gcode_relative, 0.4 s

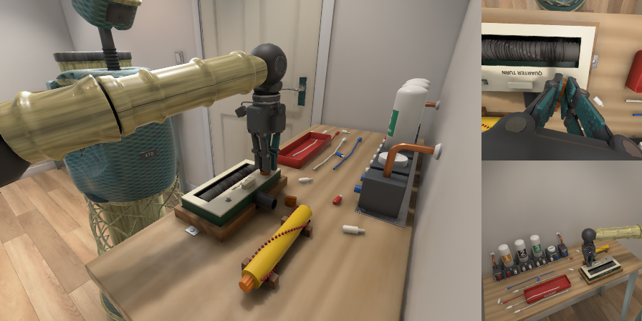R 641 122 86, 0 0 -100, 12 99 0, 9. Camera 984 -297 335, -66 63 -41, 70 71 -3

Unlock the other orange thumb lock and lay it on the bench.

G91 G1 X0.6 Y-0.5 Z1.0 A0.4 B-0.1 C27.0 S0.3
